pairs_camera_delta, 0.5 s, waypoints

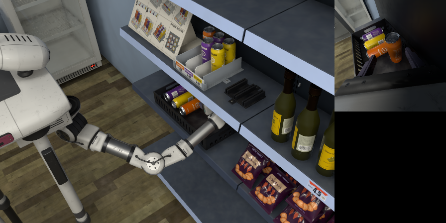R 202 -44 1690, -17 -22 96, 96 -25 12, 80. Base. Camera 1259, -11 -73 -68

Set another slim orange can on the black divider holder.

position x=+11 y=-8 z=+16 rotation rx=-0.9 ry=-0.7 rz=-0.8 | base forward=+0 left=+0 turn_left=+0.0
